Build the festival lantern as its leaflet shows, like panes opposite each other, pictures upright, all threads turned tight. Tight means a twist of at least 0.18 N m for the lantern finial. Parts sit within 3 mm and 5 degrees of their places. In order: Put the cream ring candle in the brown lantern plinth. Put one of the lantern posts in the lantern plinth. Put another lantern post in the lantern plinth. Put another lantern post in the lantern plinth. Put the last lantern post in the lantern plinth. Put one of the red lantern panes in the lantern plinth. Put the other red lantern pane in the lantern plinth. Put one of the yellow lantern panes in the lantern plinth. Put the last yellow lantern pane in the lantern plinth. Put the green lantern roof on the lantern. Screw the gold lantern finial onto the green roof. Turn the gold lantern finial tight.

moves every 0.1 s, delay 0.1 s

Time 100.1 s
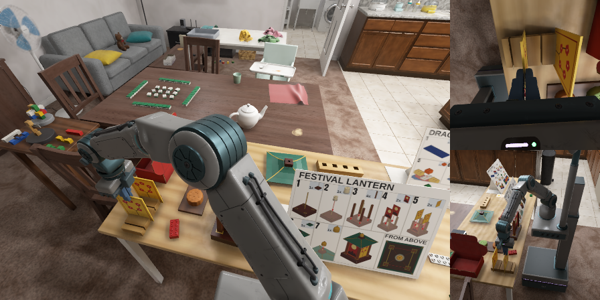C543 R417644344500600501521499598002e490553308

R501475499499501500500
R505463499499504500500
R512458498500509500500
R524455496500517500500
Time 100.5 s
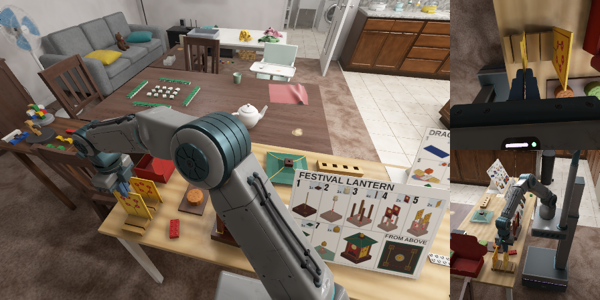C543 R419633344500600500525500597002e494548305

R535455494500525500500
R543458495500530500500
R546462496499531499500
R548466497499531499500
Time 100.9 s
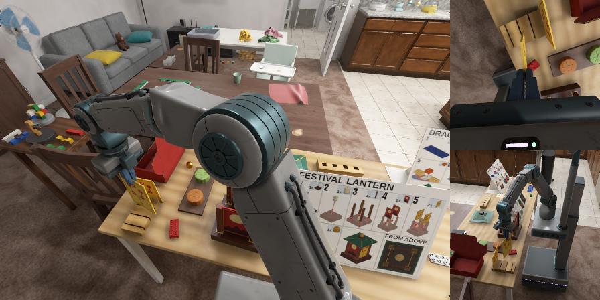C543 R433615342499600500558500582002e507535295

R551468499500531499500
R555472500500531499500
R557474501499531499500
R557477502499531499500
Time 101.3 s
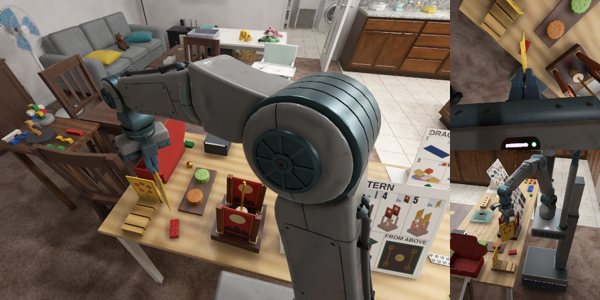C543 R455603342499600500588501548002e521526283

R558478503500531499500
R559478503500530499500
R559478503500530499500
R557481503500529499500
